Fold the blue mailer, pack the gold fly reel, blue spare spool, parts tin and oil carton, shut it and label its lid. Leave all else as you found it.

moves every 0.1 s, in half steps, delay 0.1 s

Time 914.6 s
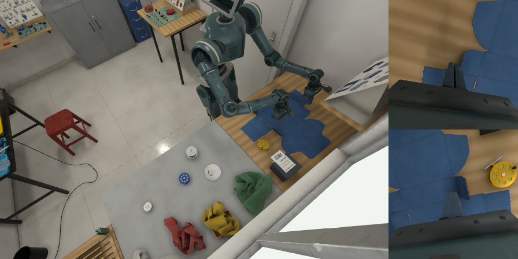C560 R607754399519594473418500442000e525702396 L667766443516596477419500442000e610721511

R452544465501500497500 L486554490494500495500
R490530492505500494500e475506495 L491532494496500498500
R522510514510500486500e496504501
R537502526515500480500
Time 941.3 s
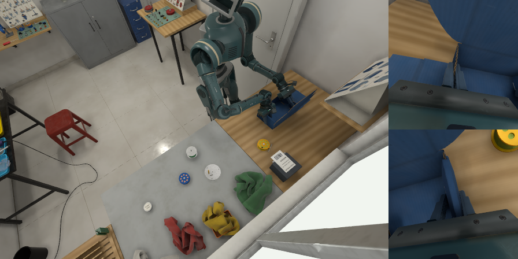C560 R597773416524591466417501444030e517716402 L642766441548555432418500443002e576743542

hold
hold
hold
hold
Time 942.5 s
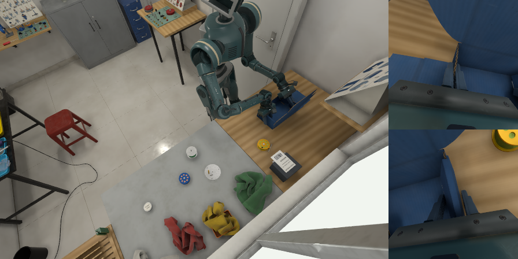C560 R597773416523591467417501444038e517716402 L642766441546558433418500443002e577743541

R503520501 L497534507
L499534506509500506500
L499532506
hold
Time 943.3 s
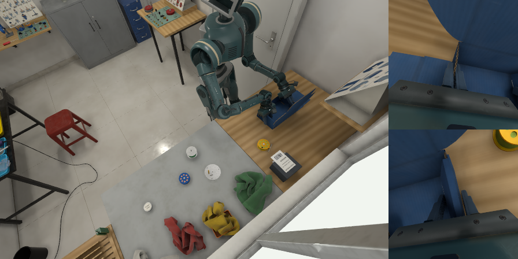C560 R597773416523591467417501444038e517716403 L642767442545561435418500443002e578743540

R502506499496500498496e503496498
R501498497496500498484
R495496496
R494500495497500499490
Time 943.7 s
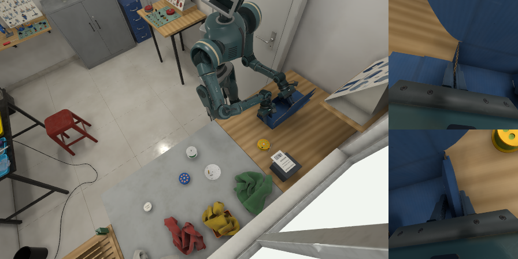C560 R597773416524591466417500444027e517715402 L642767442545561435418500443002e578743540

R495502496499500498490
R493502493500500500490
R495502496498500501492
R498504497498502501493
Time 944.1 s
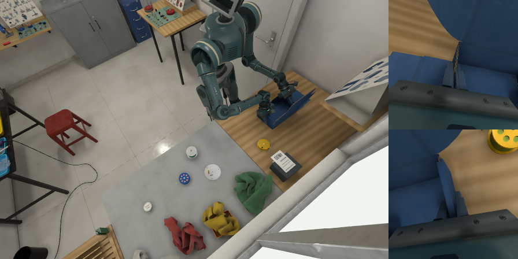C560 R595772415524591466417501444011e515714401 L642767442545561435418500443002e578743540

R499504498498500501495
R499506498500500500495
R499506498500502500495
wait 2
R499516498
R499526498
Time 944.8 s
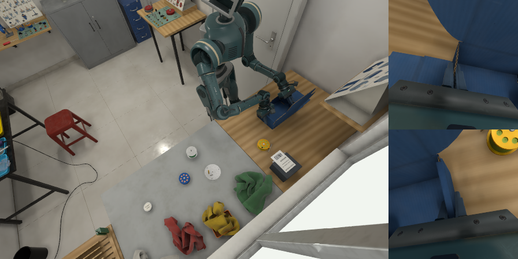C560 R595772415524591465418500443009e515714401 L642767442545561435418500443002e578743540

R499536498
R499546498
hold
hold
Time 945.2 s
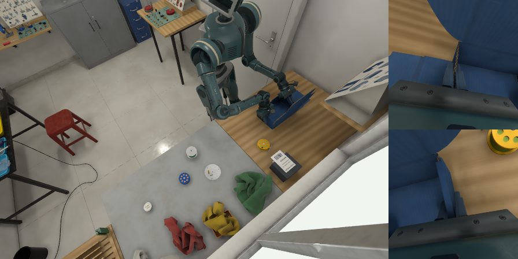C560 R595773415524591465418500443010e515715401 L642767442545561435418500443002e578743540

R499540498
hold
L499526503503500501512
L501518502498500497500
R499542498 L503506501494500495513
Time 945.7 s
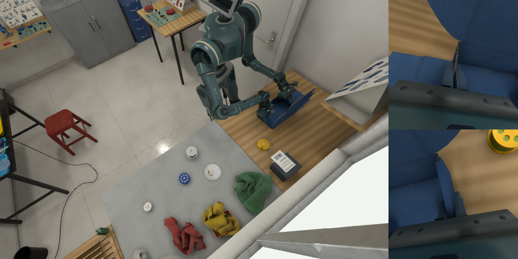C560 R595773415524591465418500443009e515715401 L642767442545561435418500443008e578743540

R499544498 L501504502492500496500
L501506502
R499546498 L499504503
R499542498 L497498507500498500500
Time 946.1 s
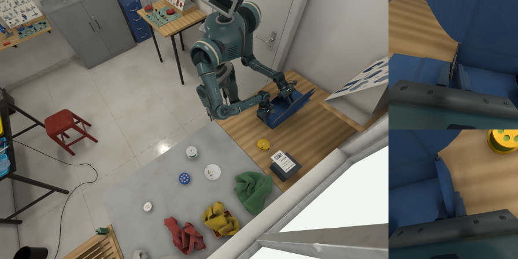C560 R595773415524591465418500443009e515715401 L642766442546558433418500443016e577743542

R499524498 L497484509508498504500
R499504498 L497468507515500511500
R499500498 L497460507519500514500
L496460512519500514497
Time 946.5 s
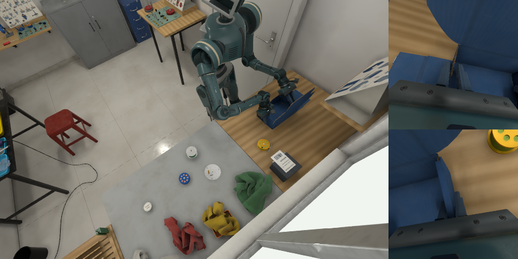C560 R595773415524591466417500444009e515715401 L641761444543565438418500443016e578743541

L500466522518502516500
R496500501 L506474527517504518494
R466500511500508500500e479500495 L515482533514508517500
R431500523500514500500e459506494 L519486535512510518500
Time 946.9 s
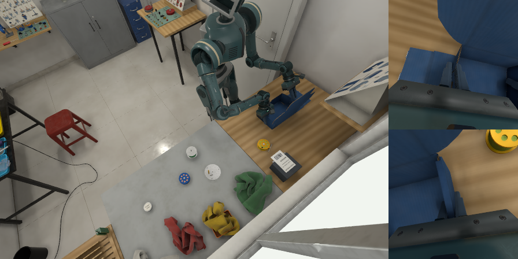C560 R594773415523591465417500445009e514715401 L641754449533578446417498445009e584741537

R415500529500516500500e448510494 L519488538511510519500
R422500527501516497500e452510497 L522490539511510519491
R451502517503510493500 L527494540509508520500
R483502504507502488500 L530502537507508522500
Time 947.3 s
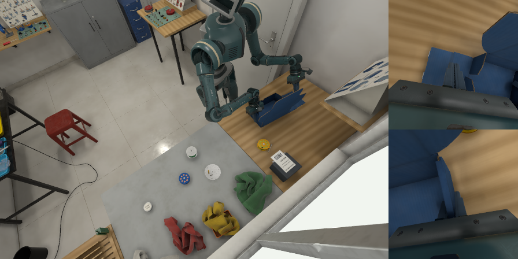C560 R577773421520591463411502455009e504717400 L646751458518585451413490451000e594739537

R499500498509500484500 L536512536504508524500
R499500498509500484500 L540520533500506524500
R499500498505500489500 L544528528497504524500
R500500500 L545532527496502522500
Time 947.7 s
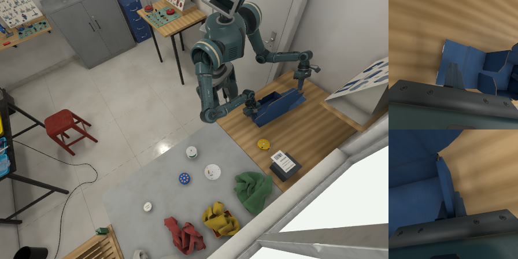C560 R576773421530590468411513456009e497716398 L654754465499588452414475456000e602736538

L547536526496500522500
L545534523495500521500
L527520515496500512500
hold
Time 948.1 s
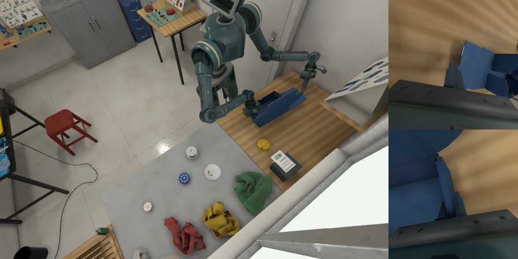C560 R576773421530590468411514456009e496716398 L664761470485585449419460457000e610731537

L500502500500500500500
hold
hold
L492532484495504511500
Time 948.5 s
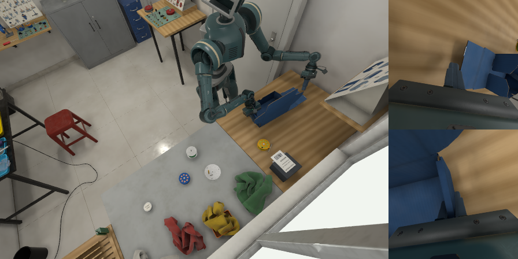C560 R576773421530590468411514456009e496716398 L664762470484584449419459458000e611731537

L481558469490506521500
L478550471489504522500
R500500500500500500500 L479522483489500520514
R501500502496500505500 L484492494491500516500
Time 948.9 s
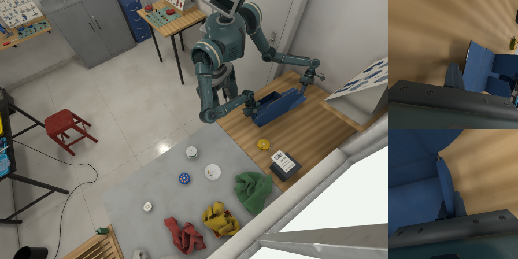C560 R576773421530590468411514456009e496716398 L661771465471578444425446463000e611730533

R501502502493500512500 L491472497493500515528
R504502502493500515500 L485466493493500515500
R504502502493500515500 L473466485493500515525
R501500502494500509500 L459456479493500515500
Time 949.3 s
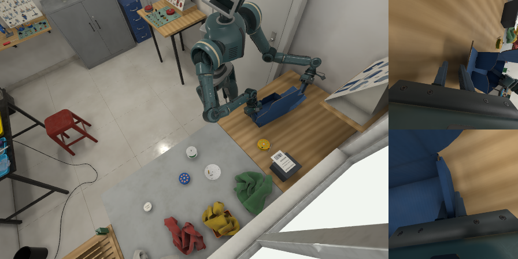C560 R576773421521591464410503456009e501717399 L657765464463571440431435467030e612729532

R501500502 L453446477495500513521
L442452472495500511500
L434466467496500508520
L426484463496502508500
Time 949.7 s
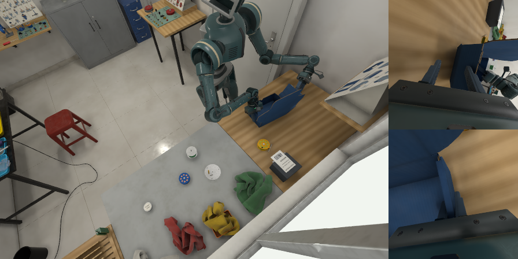C560 R576773421518591462410500456009e503717400 L646755459457564437438428469059e607732530

L426502463497502507513
L430518465499500503500
L437528468501500497491
L445524470507500488500
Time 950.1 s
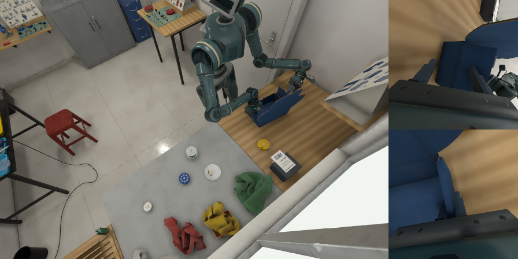C560 R576773421519591463410500456009e503717400 L630755451455562436440426471077e596736528

L453512474513500477488
L461508478516500470500
L468506481516502467500
L483512485515500465500
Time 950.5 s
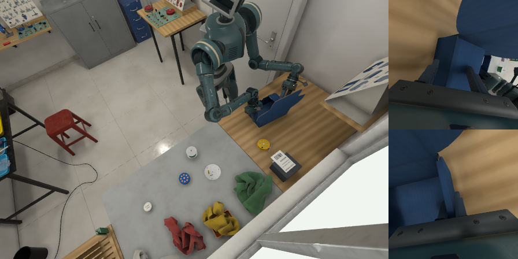C560 R576773421518591463410500456009e503717400 L621758446467574442428440464064e588739528

L495520489515498465491
L503526493514500464500
L508528494514500464490
L511532495515498465500
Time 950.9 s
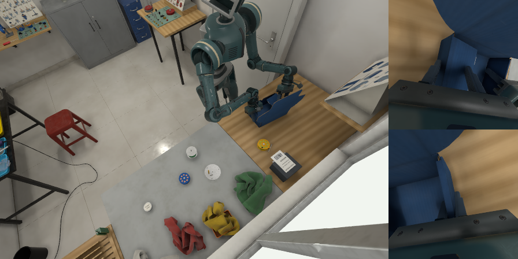C560 R576773421518591463410500456009e503718400 L620762444489586451415466459052e586740529

L509534496515500465491
L511534498514500467500
L509534496511500470493
L512534497508500480500
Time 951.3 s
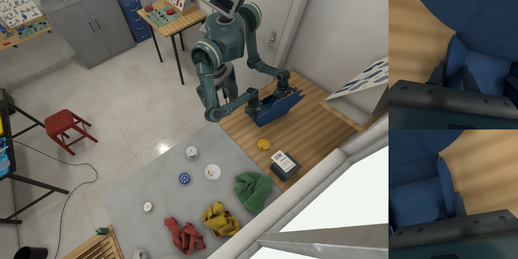C560 R576773421518591463410500456009e503718400 L622768443513591460410493456036e586740530

L512534497502500492490
R502500499498498497500 L517522503501498497488
L518510509500498500490
L518508509502498499490
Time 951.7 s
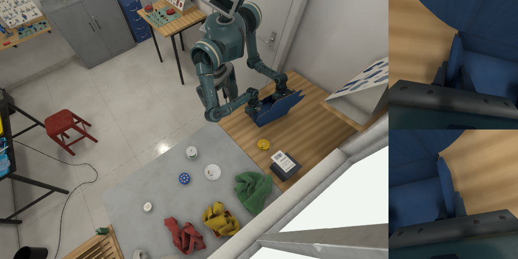C560 R576773421518591463410500456009e503717400 L623772442517590461410499457027e586740531

L516508509502498496490
L512508507504498495490
L511508505504498495490
L509512506504498495490
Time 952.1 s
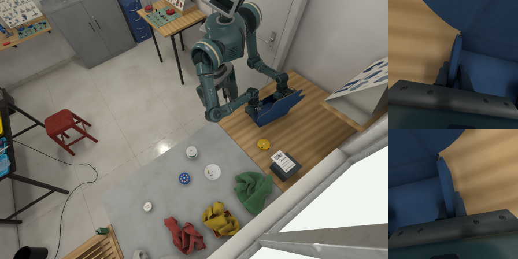C560 R577773421518591463410500456009e504718400 L624771443517590460410497457021e586740531

L509514506504498495490
L508514504505498497490
L508514504505498497490
L505514504504500495491
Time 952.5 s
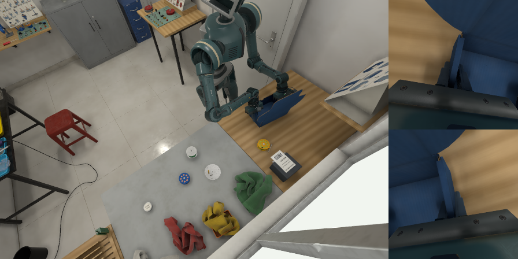C560 R577773421518591463410500456009e504718400 L625772443517590460410498456016e586740531

L504514502503500498493
hold
hold
L501526502
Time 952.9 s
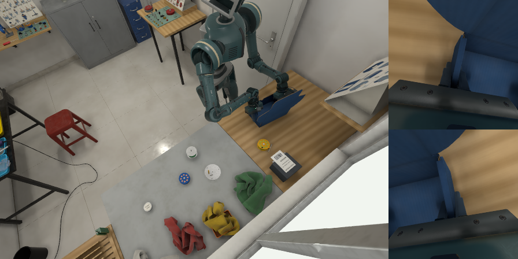C560 R576773421518591463410500456009e504718400 L625772443518590461410499457010e586740531

L501538502502498499497
L499542503
L501542504503498501497
L501544504504498502497
